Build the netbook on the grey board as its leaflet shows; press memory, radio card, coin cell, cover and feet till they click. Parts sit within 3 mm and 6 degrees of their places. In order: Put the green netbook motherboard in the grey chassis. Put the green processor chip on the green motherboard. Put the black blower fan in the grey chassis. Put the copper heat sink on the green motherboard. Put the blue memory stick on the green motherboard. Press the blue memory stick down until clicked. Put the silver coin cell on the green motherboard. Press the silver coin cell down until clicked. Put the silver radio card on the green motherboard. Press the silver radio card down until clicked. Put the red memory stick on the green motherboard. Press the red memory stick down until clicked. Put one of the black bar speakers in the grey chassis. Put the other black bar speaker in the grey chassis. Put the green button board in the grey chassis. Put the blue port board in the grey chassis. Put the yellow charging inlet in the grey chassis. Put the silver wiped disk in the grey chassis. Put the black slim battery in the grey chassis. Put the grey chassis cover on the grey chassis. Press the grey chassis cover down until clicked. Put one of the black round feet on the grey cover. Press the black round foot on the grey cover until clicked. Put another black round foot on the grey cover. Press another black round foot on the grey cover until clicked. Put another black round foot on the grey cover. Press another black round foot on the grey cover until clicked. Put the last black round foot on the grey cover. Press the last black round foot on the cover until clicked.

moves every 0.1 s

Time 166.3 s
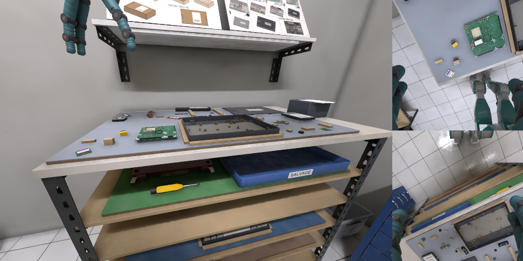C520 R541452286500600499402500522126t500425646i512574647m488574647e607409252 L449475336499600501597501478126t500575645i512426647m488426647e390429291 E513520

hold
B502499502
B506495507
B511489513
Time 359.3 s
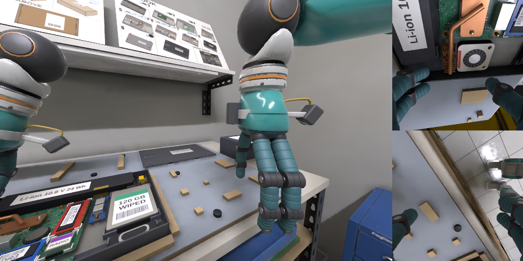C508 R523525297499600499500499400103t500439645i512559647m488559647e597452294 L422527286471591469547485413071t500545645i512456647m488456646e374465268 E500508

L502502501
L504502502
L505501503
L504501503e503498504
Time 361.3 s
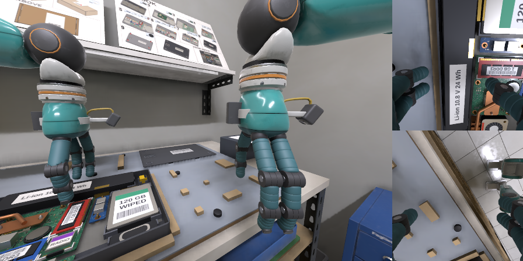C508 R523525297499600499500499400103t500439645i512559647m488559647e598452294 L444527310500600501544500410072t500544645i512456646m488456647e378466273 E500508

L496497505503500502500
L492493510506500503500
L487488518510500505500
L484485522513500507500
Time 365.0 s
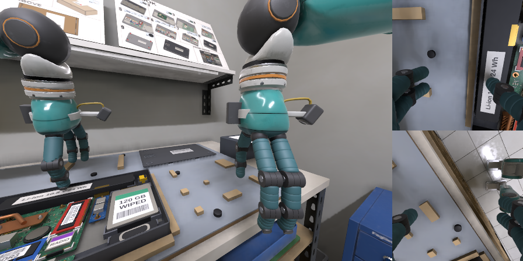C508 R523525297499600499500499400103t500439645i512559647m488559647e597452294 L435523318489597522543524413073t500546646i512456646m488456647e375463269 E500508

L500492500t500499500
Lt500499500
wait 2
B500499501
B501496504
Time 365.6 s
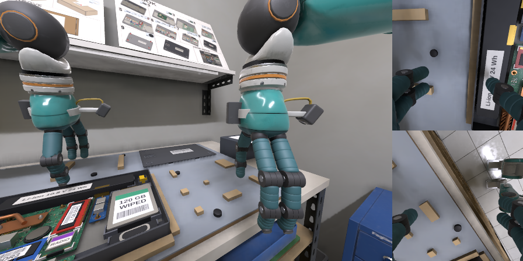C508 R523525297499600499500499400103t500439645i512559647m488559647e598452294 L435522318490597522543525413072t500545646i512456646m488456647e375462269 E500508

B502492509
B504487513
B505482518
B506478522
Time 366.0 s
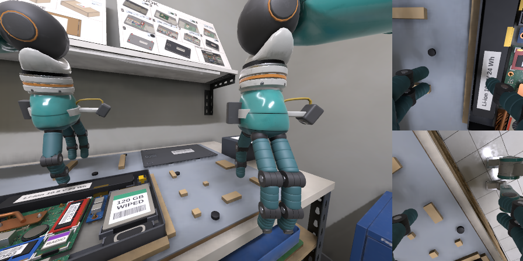C508 R523525297499600499500499400103t500439645i512559647m488559647e598452294 L435522318490597522543525413072t500545646i512456646m488456647e375462269 E500508

B507475526
B508472529
B508469532
B509467534
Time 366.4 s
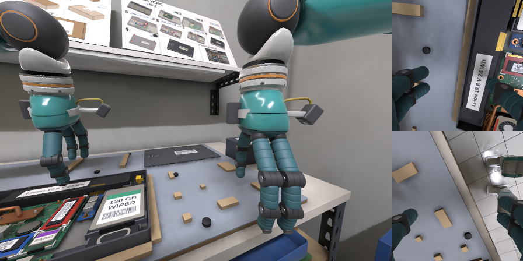C508 R523525297499600499500499400103t500439645i512559647m488559647e598452294 L435522318490597522543525413072t500545646i512456646m488456647e375462269 E500508

B510465536
B511464538
B511463539
B511462539
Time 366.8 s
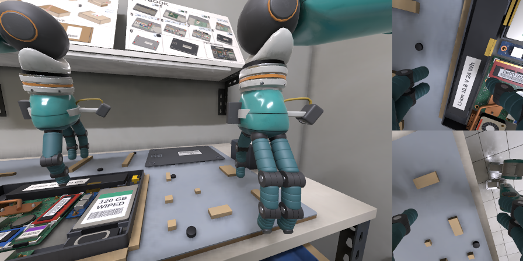C508 R523525297499600499500499400103t500439645i512559647m488559647e597452294 L435522318490597522543525413072t500545646i512456646m488456647e375462269 E500508

B510462539
B510463538
B510465537
B510467535
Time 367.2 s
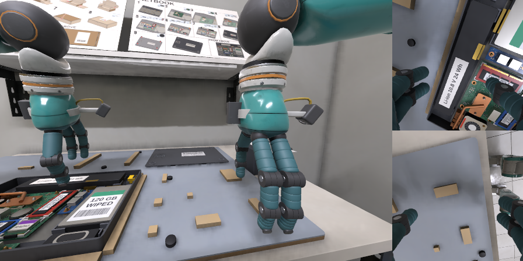C508 R523525297499600499500499400103t500439645i512559647m488559647e597452294 L435521318490597522543525413072t500545646i512456646m488456647e374462269 E500508

B509469533
B508471530
B507474526
B506478522
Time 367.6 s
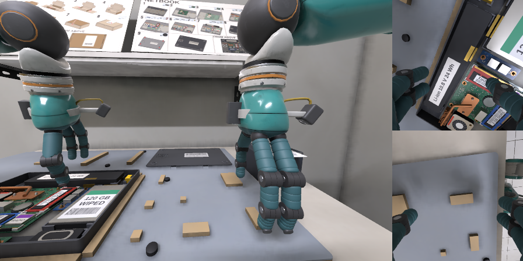C508 R523525297499600499500499400103t500439645i512559647m488559647e597452294 L435521318490597522543525413072t500545646i512456646m488456647e374462269 E500508

B505482519
B504486515
B503491510
B501495505
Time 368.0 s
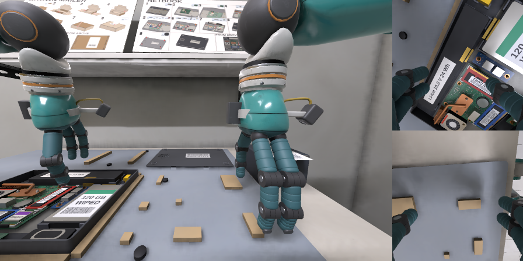C508 R523525297499600499500499400103t500439645i512559647m488559647e597452294 L435522318490597522543525413072t500545646i512456646m488456647e374462269 E500508

hold
hold
hold
hold
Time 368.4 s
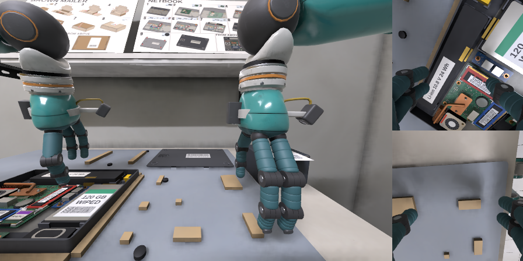C508 R523525297499600499500499400103t500439645i512559647m488559647e598452294 L435522318490597522543525413072t500545646i512456646m488456647e375462269 E500508

hold
Re502503500
Re501512501
Re503517501
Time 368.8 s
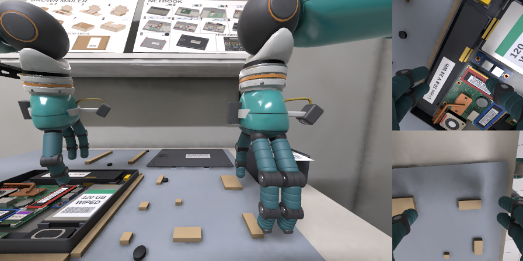C508 R523525297499600499500499400103t500439645i512559647m488559647e598454294 L435522318490597522543525413072t500545646i512456646m488456647e375462269 E500508

Re502515501
hold
hold
hold
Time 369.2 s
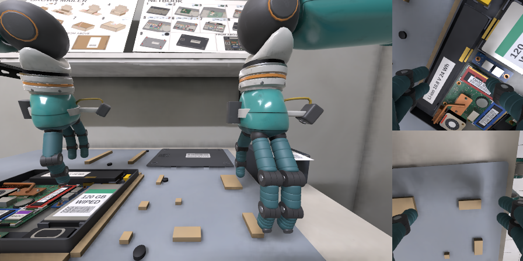C508 R523525297499600499500499400103t500439645i512559647m488559647e598458295 L435521318490597522543525413072t500545646i512456646m488456647e375462269 E500508

hold
R501500508500503500500t500505500i500495500m500495500 L503501505500497499500t500496495i500505494m500505494
R501500518500508500500t500512500i500488500m500488500 L508501513499493497500t500491490i500512484m500512484
R501501533500515500500t500512500i500488500m500488500 L515502524498486494500t500489485i500512485m500512485
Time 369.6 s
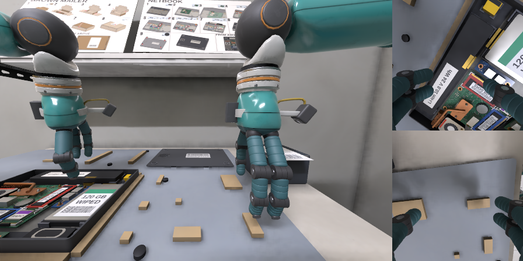C508 R523525303499600499492499400088t500447645i512552647m488552647e598458295 L437522321491597521550522416056t500538639i512466637m488465637e376464271 E500508

R501501547500522500500i500488498m500488498 L521502535497480491500t500489492i500501500m500501500
R502501557500526500500t500505500i500488492m500488492 L527503543496475490500t500486496i500507501m500507501
R502501561500528500500t500504500i500487487m500487487 L530503548496472489500t500503501i500501497m500501497
R502501563500529500500t500506497i500488487m500489487e479503510 L531504550495471489500t500506499
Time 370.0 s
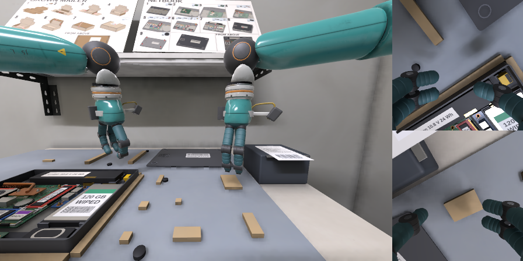C508 R524525327499600499455498411064t500454645i512535637m488535637e594460297 L449523340500599512580507440042t500530633i512471633m488471633e388470284 E500508

R501501564500529500500t500508492i500496493m500496493e474501511 L531503551494471490500t500505497
R501501565500530500500t500509489i500497496m500497496 L531503551494470490500t500491495i500506497m500506497
R501501564501530500500t500510488i500501500m500501500 L531503549493471491500t500499498i500499500m500500499
R501502558501531501500t500513496i500495498m500495498 L527505544494474493500i500499500m500499500
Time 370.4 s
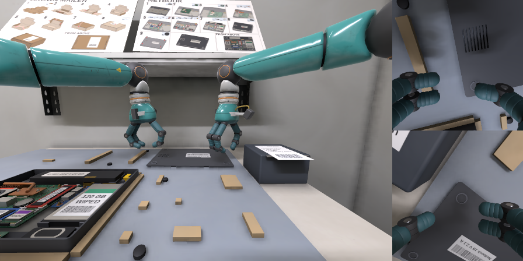C508 R524526354499600498421498439048t500466633i512532632m488532632e581462302 L463525360511599502597490479040t500529629i512471630m488472630e409474297 E500508

R501504550500533503500t500498502i500499499m500499499e461504508 L522506537495479495500
R501507536499536506500t500498499e474504504 L515509525496485496500t500502500
R501508519499537509500t500500496i500500499m500500499e497507500 L507511513499493498500
R501510506498531509500t500511496i500492497m500492497e511509498 L502510505
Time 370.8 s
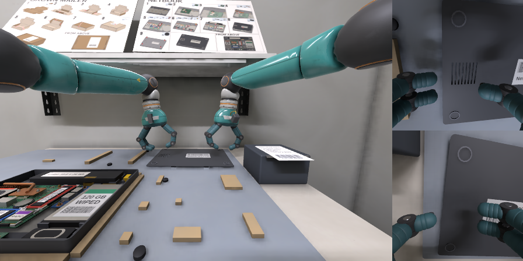C508 R525530367489599499402489487045t500468631i512530630m488530630e570465304 L468530369515599499599485498046t500532630i512469630m488469630e425475302 E500508

R501505502499521507500t500500499i500501500m500501500 L500503502501499500500
R500503500499511504500t500498499
hold
hold
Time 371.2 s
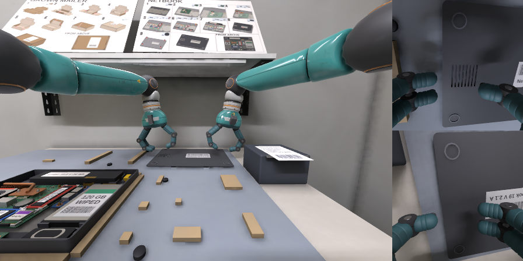C508 R525530367483599499401483502045t500468630i512530630m488530630e574466304 L468530369515599500599485498046t500532630i512469630m488469630e425475302 E500508

hold
R499506500 L501505499
R498511501501500499500 L501511499499500501500
R498512501 L500513499
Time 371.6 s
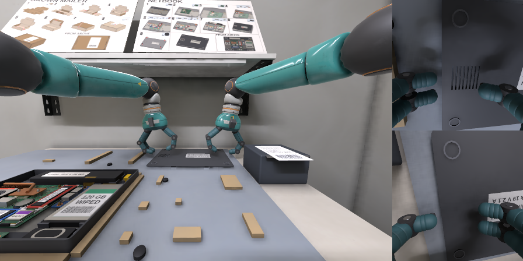C508 R524533367484599500401484501046t500468630i512531630m488531630e573468304 L468533369514599499599486499046t500532630i512469630m488469630e425476302 E500508

R499509501 L500511500
R499507500 L501508500
R499505500 L501504500
hold
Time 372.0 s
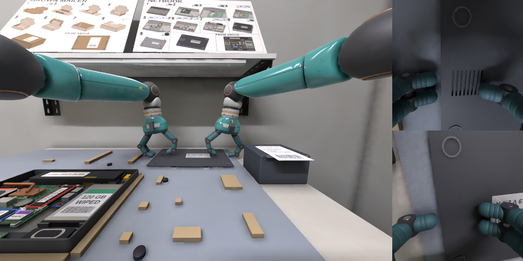C508 R524536368484599500401484501046t500468630i512531630m488531630e572469304 L469536369514599499599486498046t500532630i512469630m488469630e426477302 E500508

R499501500 L501500500
R497500500 L503500500
R494500500 L506500500
R493499500 L506500500
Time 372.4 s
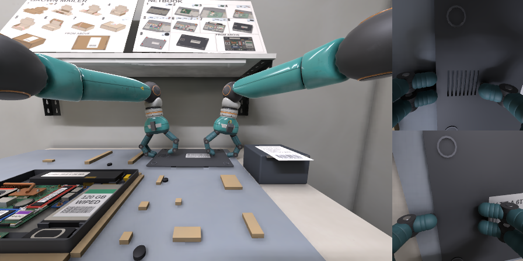C508 R523536368484599500401484501046t500467630i512531630m488531630e571470304 L470536369514599499599486499046t500532630i512469630m488469631e427477303 E500508

R494500500 L506500500
hold
R497500499t500503499
R497498499 L503498500m500503500
